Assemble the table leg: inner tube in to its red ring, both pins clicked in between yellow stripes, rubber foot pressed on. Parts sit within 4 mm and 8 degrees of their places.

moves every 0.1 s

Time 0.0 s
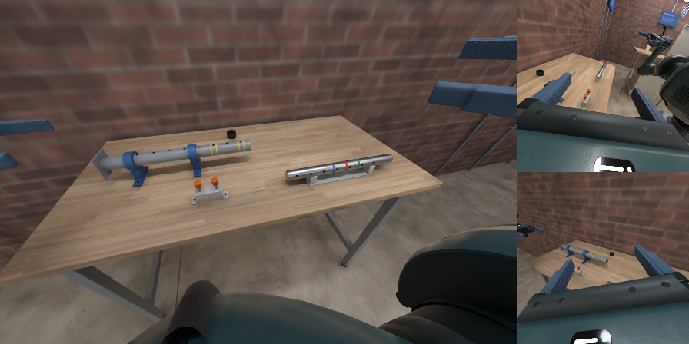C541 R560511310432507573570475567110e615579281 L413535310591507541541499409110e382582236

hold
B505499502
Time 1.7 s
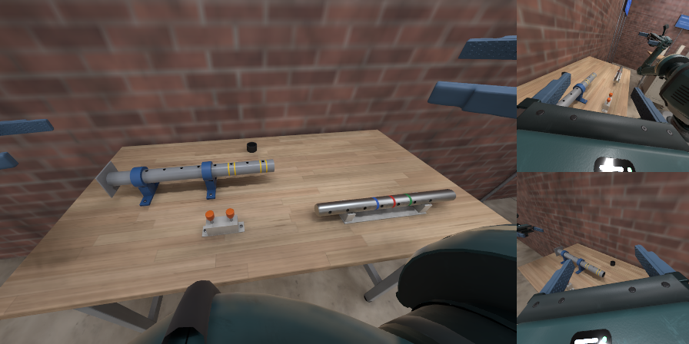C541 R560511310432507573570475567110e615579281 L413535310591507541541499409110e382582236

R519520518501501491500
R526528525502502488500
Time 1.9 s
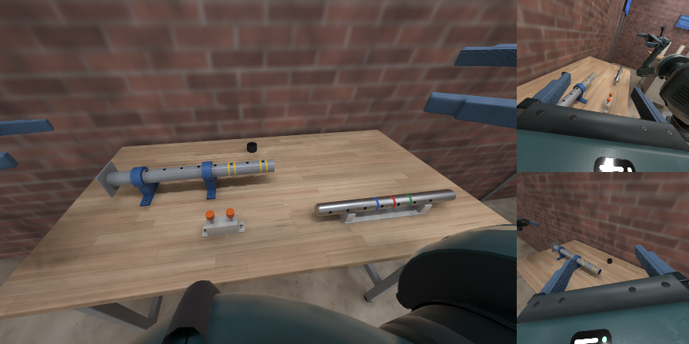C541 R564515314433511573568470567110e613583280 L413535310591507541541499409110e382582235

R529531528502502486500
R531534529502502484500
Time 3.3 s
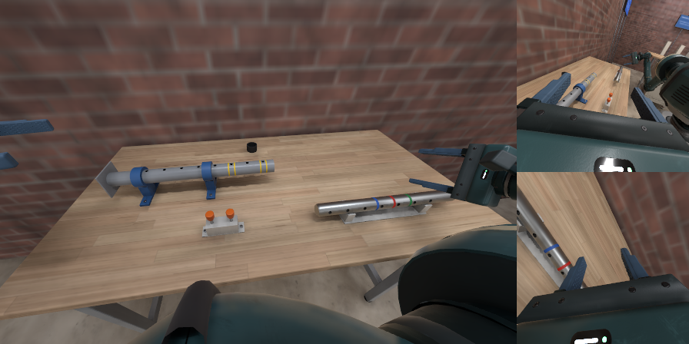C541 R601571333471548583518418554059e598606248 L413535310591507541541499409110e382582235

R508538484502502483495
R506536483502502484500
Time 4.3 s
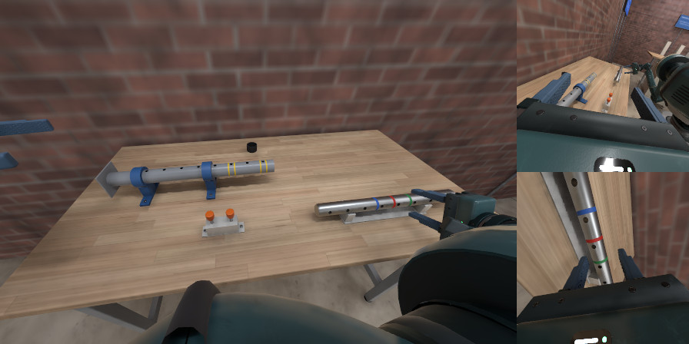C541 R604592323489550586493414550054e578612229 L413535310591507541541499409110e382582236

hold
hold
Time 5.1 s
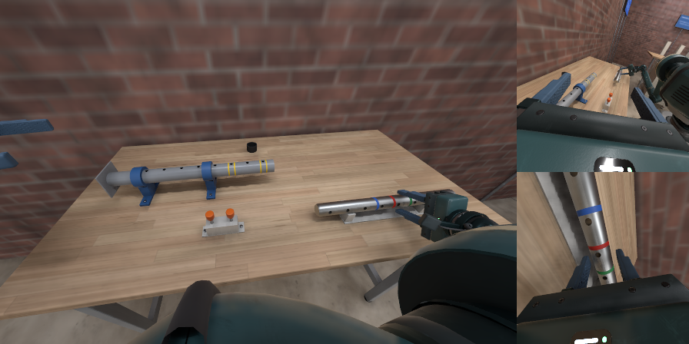C541 R603599331488550586494414550047e576614232 L413535310591507541541499409110e382582236

R498510515
R499505508
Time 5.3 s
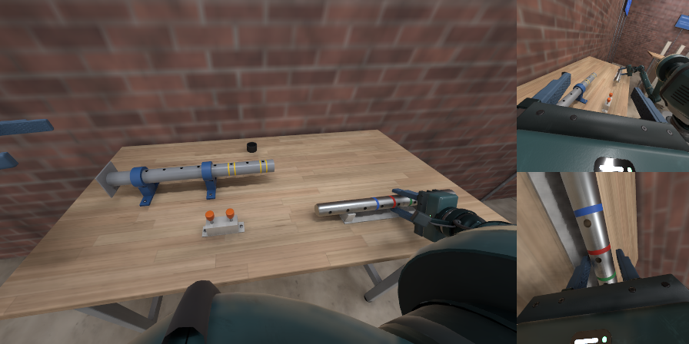C541 R602601333488550586493414550047e575615233 L413535310591507541541499409110e382582235

R500501502
R500500500
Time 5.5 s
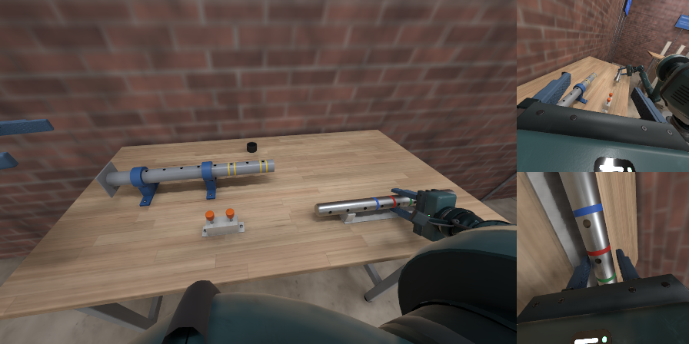C541 R602601334489550586493414550047e575615234 L413535310591507541541499409110e382582236

R500500500500500501460
R500500500500500501460
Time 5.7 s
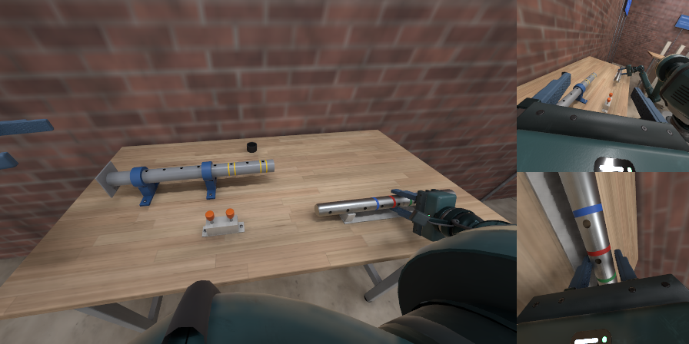C541 R602601334488550586494414550037e575615234 L413535310591507541541499409110e382582235

R500500500500500500460
R500499500500500499465
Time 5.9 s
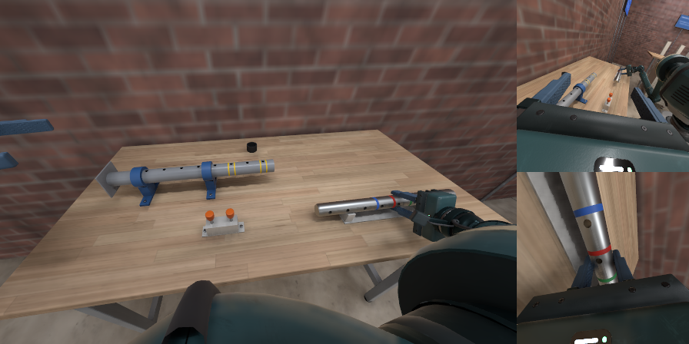C541 R602601334488550586494414550035e575615234 L413535310591507541541499409110e382582236

Re498501503
hold
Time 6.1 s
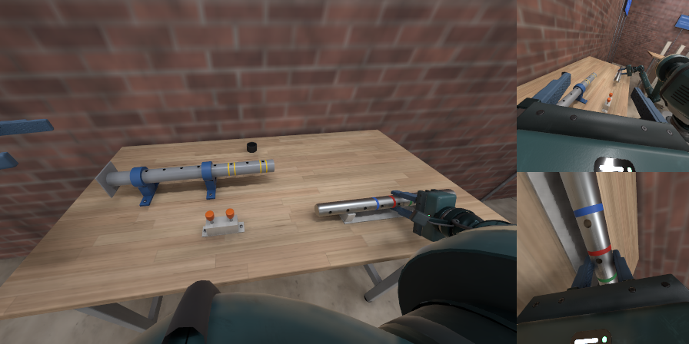C541 R602601334488551585494414550035e575615234 L413535310591507541541499409110e382582235

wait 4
R500498500
hold
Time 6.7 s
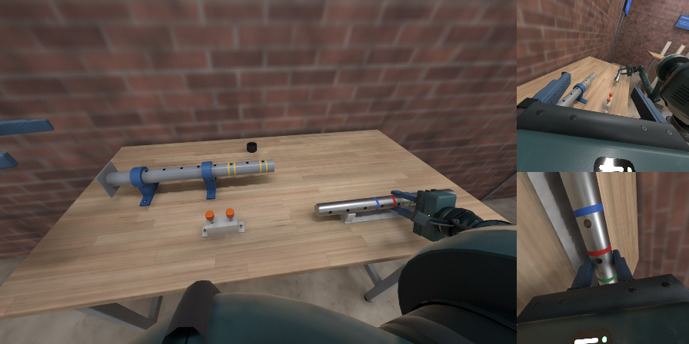C541 R602601334488551585494414550035e575615234 L413535310591507541541499409110e382582235

hold
hold
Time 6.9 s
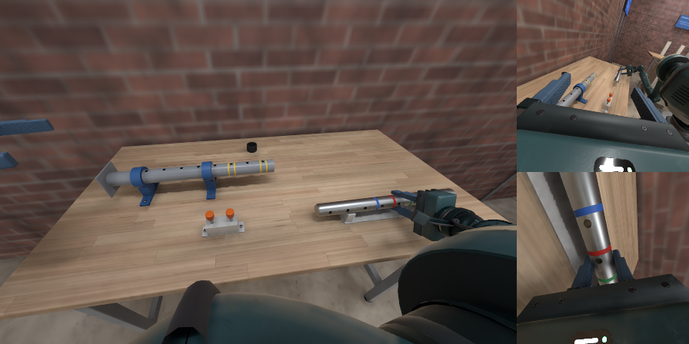C541 R602601334488551585493414550035e575615234 L413535310591507541541499409110e382582235

R500490499496500500500
R499481500491500499500
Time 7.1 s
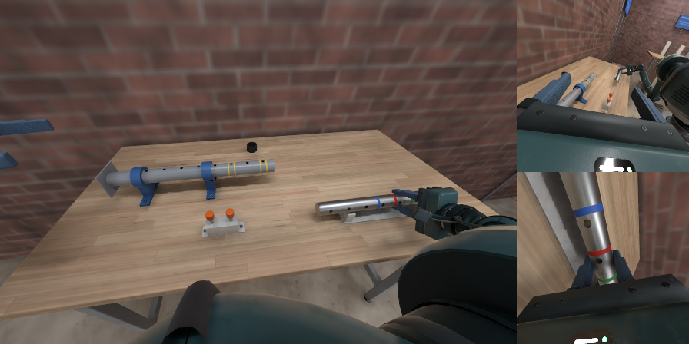C541 R602599333489555583493416554035e577614235 L413535310591507541541499409110e382582235

R497477504487500499500
R495478507484500498500
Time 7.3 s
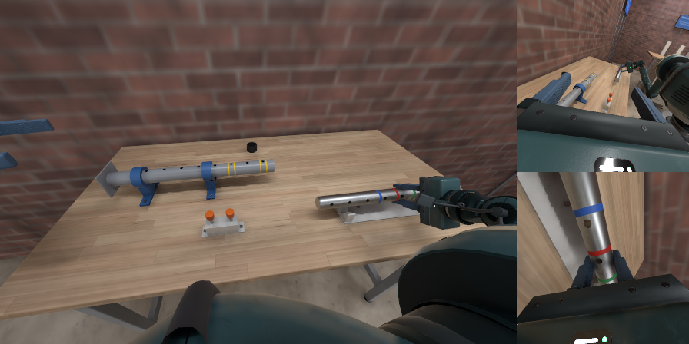C541 R602594335490564576492423563035e586612240 L413535310591507541541499409110e382582235

R493484512482500498500
R491491517482500498500
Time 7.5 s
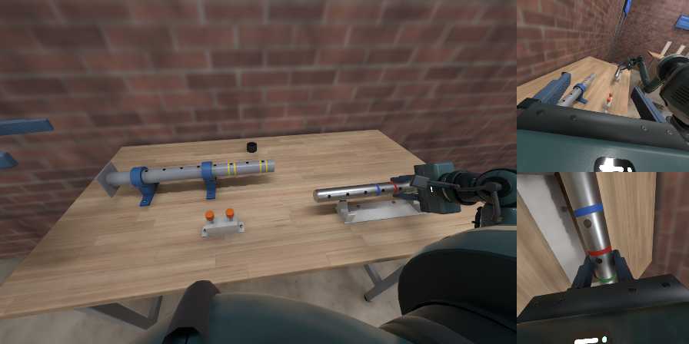C541 R600591338491574567491433573035e597607248 L413535310591507541541499409110e382582235

R490497520483499498500e544465531
R489500522483499498500e547454527
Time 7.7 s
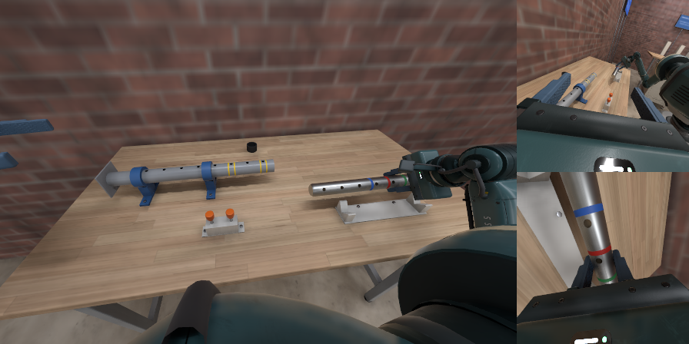C541 R598591342493582556489443582035e606599256 L413535310591507541541499409110e382582235

R489502522482499498500e543447529
R488502523483499498500e535443533
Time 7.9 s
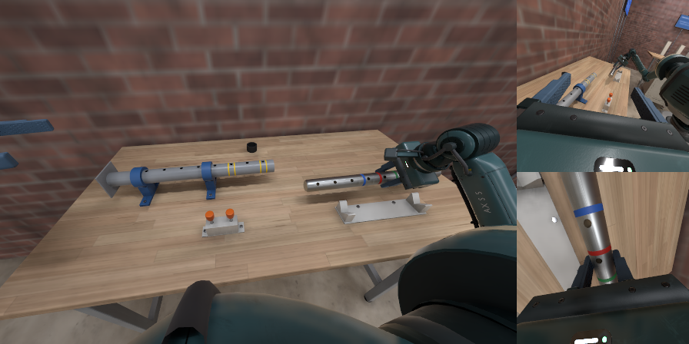C541 R596592348495590544488456589035e616588262 L413535310591507541541499409110e382583235

R489501521484500499500e524447535
R490500520485500499500e513453537
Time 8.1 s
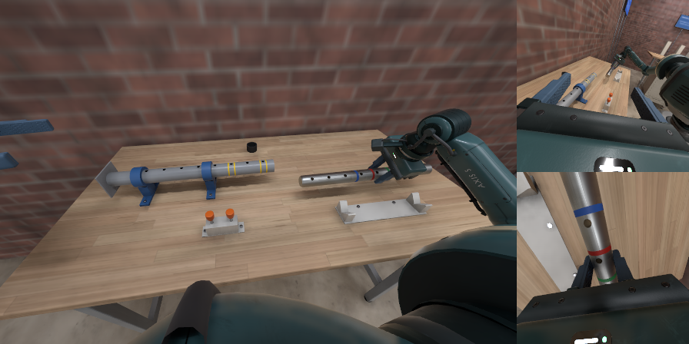C541 R594593352496594533488467594035e621576270 L413535310591507541541499409110e382582235

R492499518486500499500e504462534
R493499516488500499500e497473531
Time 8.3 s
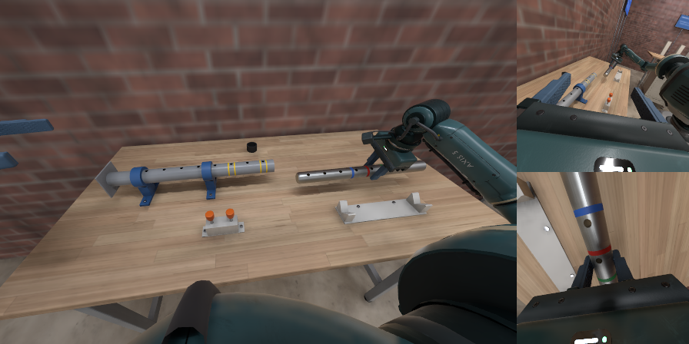C541 R592593356499597522488478597035e623567278 L413535310591507541541499409110e382583235

R494499515490500500500e490487530
R493500516489500500500e480502534
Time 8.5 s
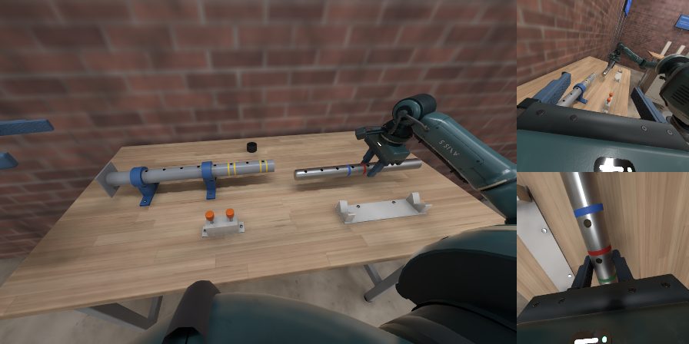C541 R591593359499599514487486598035e621564284 L413535310591507541541499409110e382583235

R491500519486500500500e471505542
R488499522484500499500e467497545
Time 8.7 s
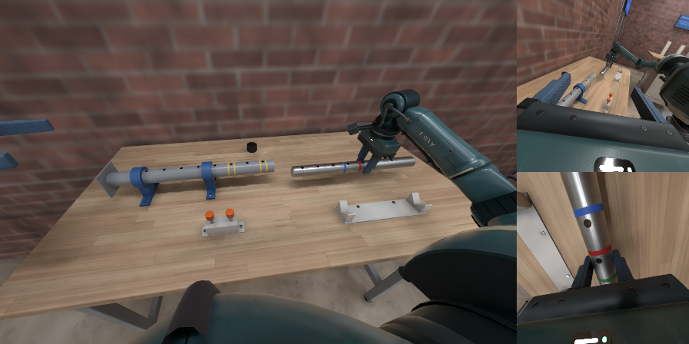C541 R589594363500600502487498599035e614565293 L413535310591507541541499409110e382582235

R486498523484499498500e466487544
R483497519486499499500e470481536
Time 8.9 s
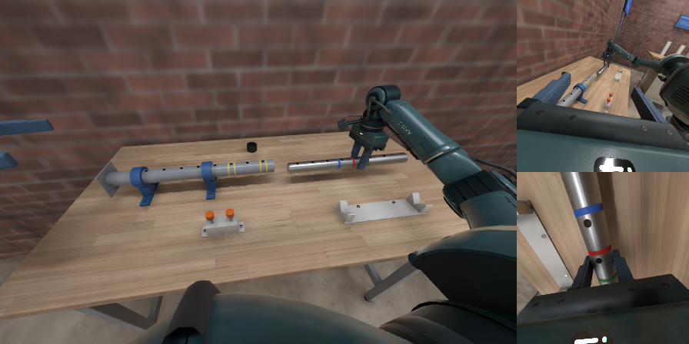C541 R586594368502599489487511599035e607563303 L413535310591507541541499409110e382582235

R481497511492500499500e481482523
R483497504496500500500e490489511
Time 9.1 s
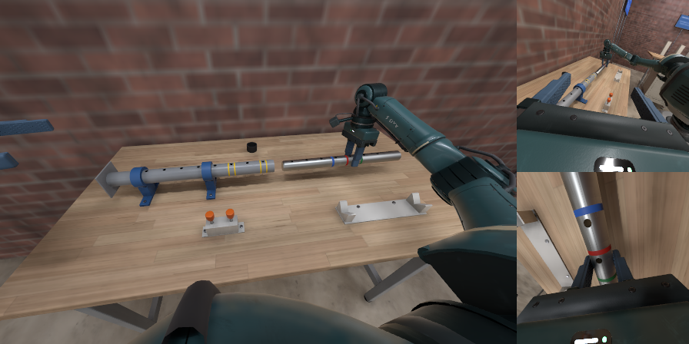C541 R582594370504599484487516598035e602559308 L413535310591507541541499409110e382582235

R489498501e496494505
R494498500e500496501
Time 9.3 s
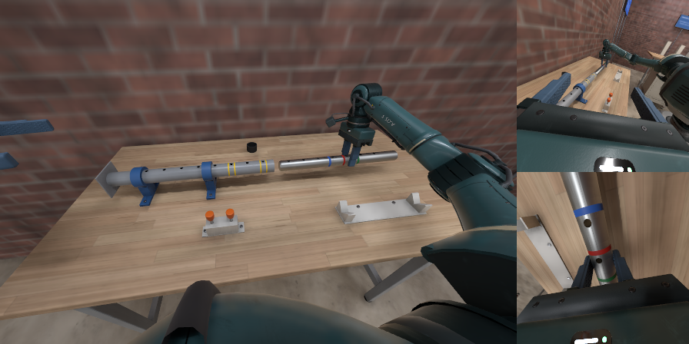C541 R580594370504599483487517598035e601557310 L413535310591507541541499409110e382582235

hold
hold
hold
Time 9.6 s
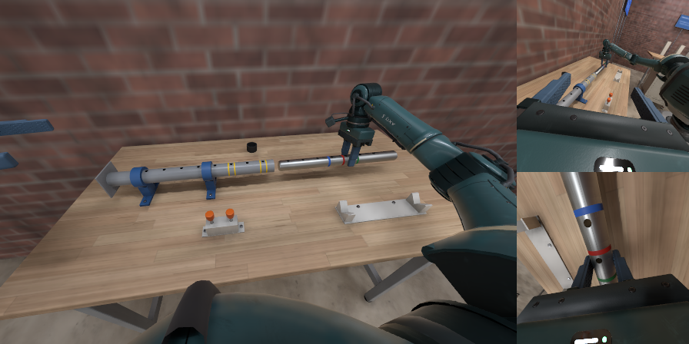C541 R580594370503599484487517598035e601557309 L413535310591507541541499409110e382582235

hold
R495497499500500501500
R489497498
